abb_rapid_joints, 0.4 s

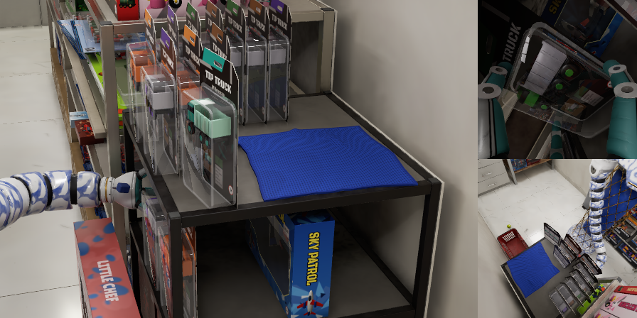R joints -78 13 5 9 -83 -29 -74, 666 299 675, 95 -30 0, 0 0 -100, 142, tips 0 -81 146, 73 40 146, -69 38 146. Torso joints 427. Camera 344 -1243 1472, 26 87 -41, 96 -29 1
MoveAbsJ [-77.7,12.6,4.8,8.8,-82.8,-29.0,-73.5], vmax, fine, tool0;
g_MoveTo 142.1;
Set_thumb [0.0,-80.7,146.2];
Set_index [72.7,39.5,145.5];
Set_middle [-69.4,37.7,146.1];
Set_torso [426.6];

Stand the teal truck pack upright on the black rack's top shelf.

MoveAbsJ [-77.7,12.4,4.7,9.0,-82.7,-29.1,-74.0], vmax, fine, tool0;
g_MoveTo 130.7;
Set_thumb [0.0,-72.6,148.8];
Set_index [56.9,33.6,150.6];
Set_middle [-50.7,29.8,151.0];
